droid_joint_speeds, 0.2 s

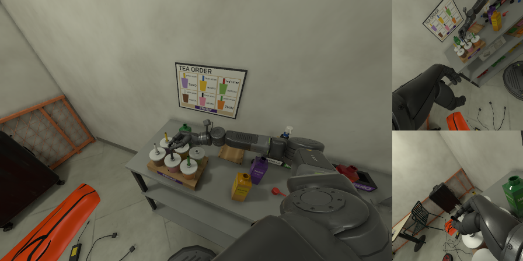R joints 42 61 -60 99 141 -21 2, 485 -152 214, -6 96 -29, 100 5 -3, 0, tips 15 36 124, 16 55 126, 7 45 65, -10 42 58, -22 41 52. L joints 55 77 -24 114 112 -88 -21, 350 313 379, 0 0 -100, -50 87 0, 37, tips 15 -20 124, 24 -73 125, 7 -73 125, -10 -40 66, -22 -39 60. Torso joints 361. Base. Head -30 40. Camera 67 -42 663, 66 -38 -65, -50 -87 0

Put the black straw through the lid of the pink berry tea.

[-0.29, -0.18, 0.19, -0.20, 0.05, -0.08, -0.29, 1.00, 0.000, 0.000, 0.000, 0.000, 0.000, 0.000, 0.000, 0.000, 0.000, 0.000, 0.000, 0.000, 0.000, 0.000, 0.000, 0.00, 0.00, 0.00, 0.00, 0.00, 0.00, 0.00, 0.61, 0.000, 0.000, 0.000, 0.000, 0.000, 0.000, 0.000, 0.000, 0.000, 0.000, 0.000, 0.000, 0.000, 0.000, 0.000, 0.000, 0.000, 0.000, 0.00, 0.00, 0.00]
